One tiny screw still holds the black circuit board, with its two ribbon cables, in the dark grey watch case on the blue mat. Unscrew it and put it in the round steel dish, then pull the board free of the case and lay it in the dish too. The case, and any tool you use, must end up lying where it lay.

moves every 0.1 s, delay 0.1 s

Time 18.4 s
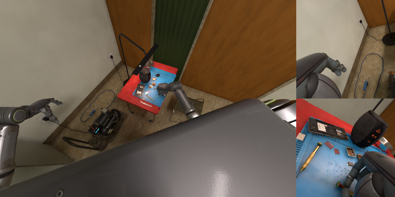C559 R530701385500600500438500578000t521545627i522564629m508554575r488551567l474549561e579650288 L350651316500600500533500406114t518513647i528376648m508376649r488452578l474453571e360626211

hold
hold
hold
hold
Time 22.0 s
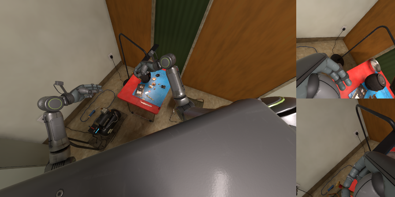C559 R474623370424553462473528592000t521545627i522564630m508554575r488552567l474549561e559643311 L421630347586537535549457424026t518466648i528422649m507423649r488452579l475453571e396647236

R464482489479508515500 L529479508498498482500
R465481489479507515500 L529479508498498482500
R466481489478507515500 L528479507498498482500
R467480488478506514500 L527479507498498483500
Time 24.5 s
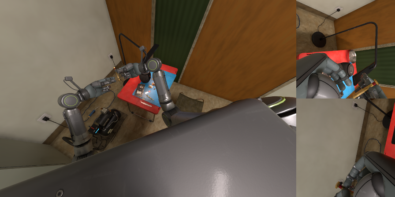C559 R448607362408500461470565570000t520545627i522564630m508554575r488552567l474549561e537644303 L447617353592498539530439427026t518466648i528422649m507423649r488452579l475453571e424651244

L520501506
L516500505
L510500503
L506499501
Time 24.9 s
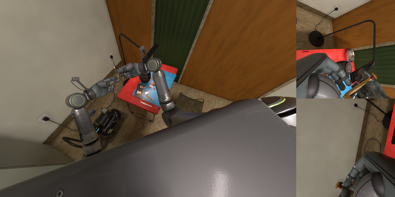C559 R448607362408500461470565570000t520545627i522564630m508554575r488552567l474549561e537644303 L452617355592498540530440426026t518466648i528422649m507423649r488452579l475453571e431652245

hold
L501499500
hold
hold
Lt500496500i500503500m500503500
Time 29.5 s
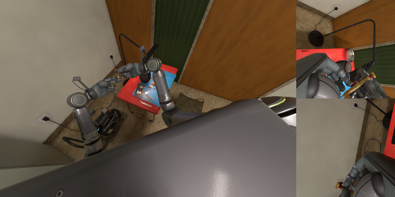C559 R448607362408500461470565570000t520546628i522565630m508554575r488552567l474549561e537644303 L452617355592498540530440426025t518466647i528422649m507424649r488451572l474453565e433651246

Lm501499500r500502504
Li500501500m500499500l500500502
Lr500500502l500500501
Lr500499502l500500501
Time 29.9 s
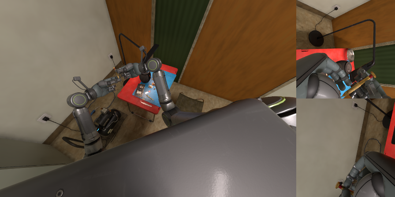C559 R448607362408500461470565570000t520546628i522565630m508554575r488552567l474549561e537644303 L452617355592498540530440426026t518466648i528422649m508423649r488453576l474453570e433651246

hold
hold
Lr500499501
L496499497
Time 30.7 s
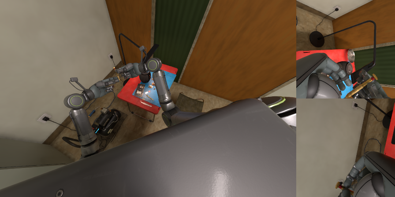C559 R448607362408500461470565570000t520546628i522565630m508554575r488552567l474549561e536644303 L447617353592498540530439426026t518466648i528423649m508423649r488452579l474453571e425652243

Rt502505498i502492495 L485499492
hold
L498499498
hold
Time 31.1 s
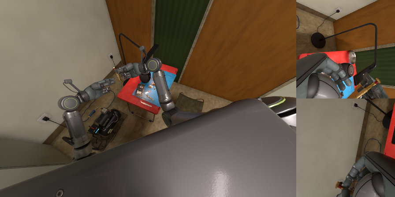C559 R448607362408500461470565570000t521545628i523564630m508554575r488552567l474549561e537644303 L444617351592498540530440426026t518466648i528423649m508423649r488452579l474453571e420652241

hold
hold
Lt500501500i500499501
Lt499508502i499489503m499508495
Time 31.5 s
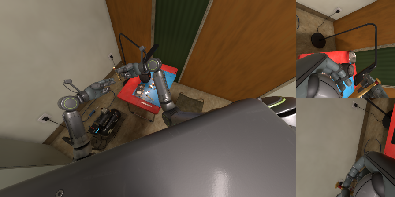C559 R448607362408500461470565570000t521545628i523564630m508554575r488552567l474549561e537644303 L443617351592498540530440426026t518466648i528422649m508423649r488452579l474453571e420652241

Lt499524502i496473503m498521477
Lt500538500i495463500m499523458
Lt501538497i492465496m501514452
Li493479495m502506467
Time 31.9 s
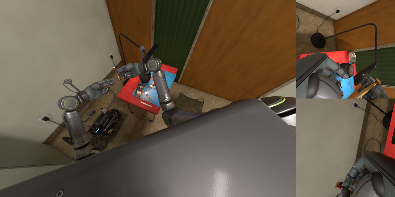C559 R448607362408500461470565570000t521545628i523564630m508554575r488552567l474549561e537644303 L443617351592498540530440426059t517495650i524391652m506446616r488452579l474453571e420652241

Lt500512497
Lm501502492
Lm500500495
hold
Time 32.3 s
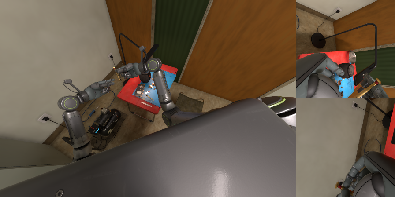C559 R448607362408500461470565570000t521545628i523564630m508554575r488552567l474549561e537644303 L443617351592498540530440426080t518513647i518381649m508449591r488452579l474453571e420652241

Lt500493501i500501500
L501499500t500489501i500504500
L502499500t500487501i500507500
Lt500488500i500505498
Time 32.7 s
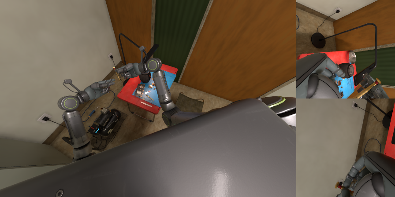C559 R448607362408500461470565570000t521545628i523564630m508554575r488552567l474549561e537644303 L443617351592498540530440426067t518503648i518388651m507448589r488452579l474453571e420652241

L503499500t500489500
Lt500490500i500504499
L503499500t500490495i500507500
Lt500489488i500510497
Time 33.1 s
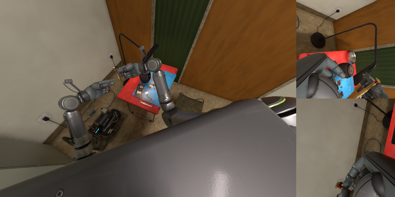C559 R448607362408500461470565570000t521545628i523564630m508554575r488552567l474549561e537644303 L444617351592498540530440426050t518489647i518394649m507448589r488452579l474453571e421652241

L503499500t501490484i500511491
Lt500494487i500510485
L502499501t501494491i501509484
L502499501t501492495i501509489
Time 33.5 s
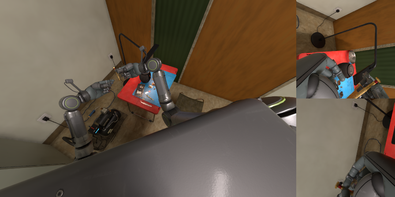C559 R448607362408500461470565570000t521545628i523564630m508554575r488552567l474549561e537644303 L445617351592498540530440426032t519479631i519409635m507448589r488452579l474453571e422652241

L502499501t502490497i502509495
L503499500t501490499i501510499
Lt501494500i501505500
Lt500497500i500505500
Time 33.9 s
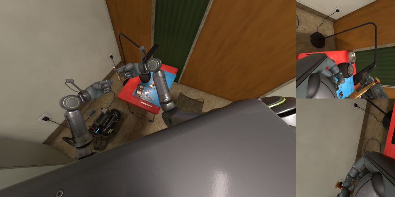C559 R448607362408500461470565570000t521545628i523564630m508554575r488552567l474549561e537644303 L445617352592498540530440426015t520467628i520420630m507448589r488452579l474453571e423652242

L502499500t500501500i501504500
Lt500501500
L502499500t500499500i500502500
L502499500t500500499
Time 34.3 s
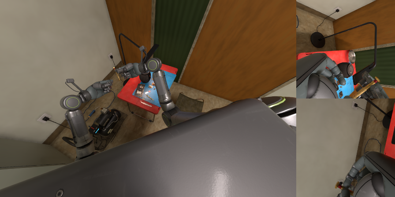C559 R448607362408500461470565570000t521545628i523564630m508554575r488552567l474549561e537644303 L446617352592498540530440426014t521468628i521423630m507448589r488452579l474453571e423652242

Lt500497499i500504499m500500498r500500498l500500499
Lt500499500i500501500m500500499r499500500l501500500
Lt500499500i500502499
Lt500499500i500499500m500500501r500500501
Lt500499500i500499500
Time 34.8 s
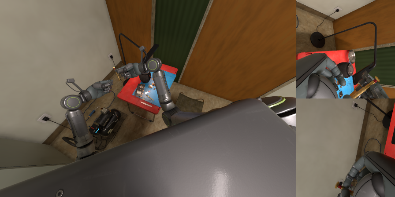C559 R448607362408500461470565570000t521545628i523564630m508554575r488552567l474549561e537644303 L446617352592498540530440426010t521465628i521424630m507448588r488452578l475454571e424652242

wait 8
L502499500
L509499502500497497500
L517499504500495495500
L524499507499494493500
L527499508499495494500
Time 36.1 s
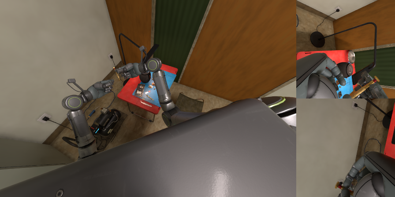C559 R448607362408500461470565570000t521545628i523564630m508554575r488552567l474549561e537644303 L449617353591495542531439427010t521465628i521424630m507448588r488452578l475454571e431652242

L523499508
L516499506
L509499503
hold
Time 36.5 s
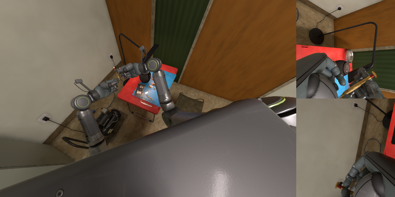C559 R448607362408500461470565570000t521545628i523564630m508554575r488552567l474549561e536644303 L455617356589492545530437429010t521465628i521424630m507448588r488452578l475454571e441652244

L502499500
hold
hold
Li500501500
Lt500496500i500504500
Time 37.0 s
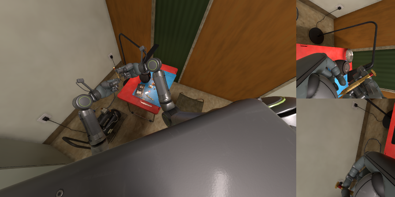C559 R448607362408500461470565570000t521545628i523564630m508554575r488552567l474549561e537644303 L456617356589492545530437429010t521465628i521424630m507448588r488452578l475454571e442652244

Lt500495500i500505500
Li500505500
Li501505500
Li501505500
Lt500499500i501505500
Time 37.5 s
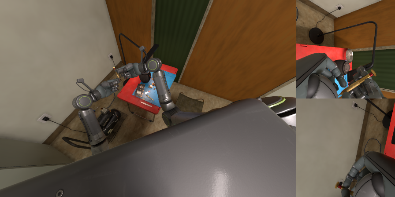C559 R448607362408500461470565570000t521545628i523564630m508554575r488552567l474549561e537644303 L456617356589492545530437429002t521460628i522430630m507448588r488452578l475454571e442652244

Lt500497500i500505500
Lt500496500i500505500
Lt500496500i500505500
Lt500499500i500501499
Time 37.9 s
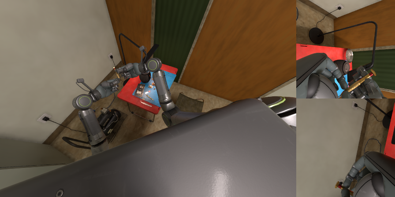C559 R448607362408500461470565570000t521545628i523564630m508554575r488552567l474549561e537644303 L456617356589492545530437429000t521457628i522435631m508449588r488452578l475454571e442652244

Lt501498499i501503498
Lt500495497i501505496m500500497r500500497l500500497
Lt501492496i502508496m500500496
Lr500500496l501500497
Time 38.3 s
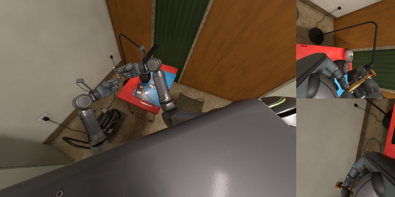C559 R448607362408500461470565570000t521545628i523564630m508554575r488552567l474549561e537644303 L456617356589492545530437429000t521457628i522436630m508448587r488452577l475453569e442652244

Lm500500496r500500497l501499497
Lm500500496r500500497l501499497
Lt501491495m500500496r500500497l500499497
Lm500500496r500500497l500500497
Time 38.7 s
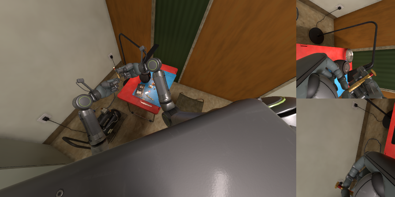C559 R448607362408500461470565570000t521545628i523564629m508554575r488552567l474549561e537644303 L456617356589492545530436429000t521457629i523436630m508448581r489452573l475453566e442652244

Lm500500496r500499497
Lr500499497l500499497
Lm500499497r499499497
hold
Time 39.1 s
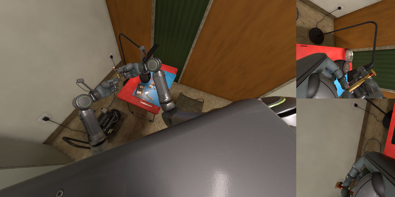C559 R448607362408500461470565570000t521545628i523564629m508554575r488552567l474549561e537644303 L456617356589492545530436429000t521457628i523436630m508448577r489451569l475452562e442652244

Lm500499498r499499498l500499499
hold
hold
Lm500499499r500498499
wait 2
